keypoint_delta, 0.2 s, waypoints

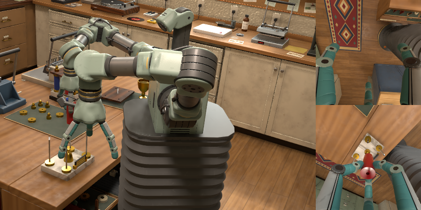R -294 753 1558, -1 100 1, 94 1 -35, 25, tips 0 -21 146, 17 10 146, -18 11 146. L -139 604 1009, 0 100 0, -12 0 99, 142, tips 0 82 147, 71 -41 147, -71 -41 147. Base. Camera 1019, 4 41 91, 100 -9 0

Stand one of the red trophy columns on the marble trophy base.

R504504422515500493487500503t500514494i483490491m517490491 L500500500500500500500501499 B500500500
